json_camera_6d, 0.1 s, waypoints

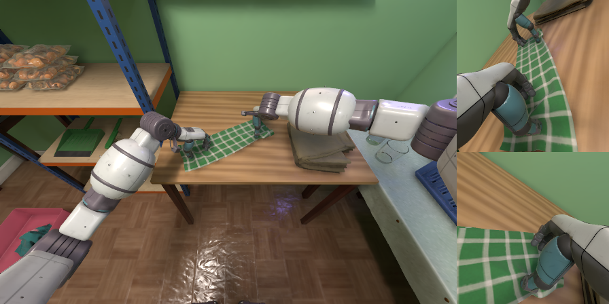R 147 -127 862, 0 61 79, 8 -79 61, 75, tips 21 8 153, 30 104 155, 5 103 154. L -139 -3 762, 0 61 79, -73 54 -41, 59, tips 18 -18 153, 30 -96 155, 6 -100 154. Base. Head 0 52. Camera 1385, 0 -62 -78
{"right": {"position": [0.147, -0.127, 0.862], "rotation": [-0.997, -0.064, 0.047, 0.079, -0.788, 0.611], "gripper": 0.075, "thumb": [0.021, 0.008, 0.153], "index": [0.030, 0.104, 0.155], "middle": [0.005, 0.103, 0.154]}, "left": {"position": [-0.139, -0.003, 0.762], "rotation": [0.679, 0.584, -0.446, -0.734, 0.538, -0.414], "gripper": 0.059, "thumb": [0.018, -0.018, 0.153], "index": [0.030, -0.096, 0.155], "middle": [0.006, -0.100, 0.154]}, "base": [0.000, 0.000, 0.000], "head": [0.001, 0.899]}

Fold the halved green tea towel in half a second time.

{"right": {"position": [0.139, -0.132, 0.873], "rotation": [-0.998, -0.056, 0.041, 0.070, -0.787, 0.614], "gripper": 0.096, "thumb": [0.022, -0.002, 0.153], "index": [0.030, 0.118, 0.155], "middle": [0.005, 0.119, 0.154]}, "left": {"position": [-0.137, 0.004, 0.763], "rotation": [0.722, 0.546, -0.424, -0.692, 0.576, -0.436], "gripper": 0.085, "thumb": [0.022, -0.002, 0.153], "index": [0.030, -0.112, 0.155], "middle": [0.006, -0.113, 0.154]}, "base": [0.000, 0.000, 0.000], "head": [-0.015, 0.893]}
